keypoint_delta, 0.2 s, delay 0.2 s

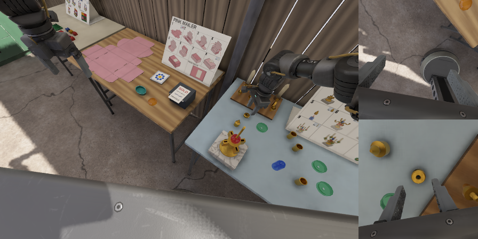R 385 619 468, 0 100 0, -6 0 100, 48. L -366 323 402, 0 100 0, 99 0 -12, 110. Base. Camera 687, 0 84 54, 100 0 0

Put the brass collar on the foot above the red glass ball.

R500547500 L500500500 B500500500
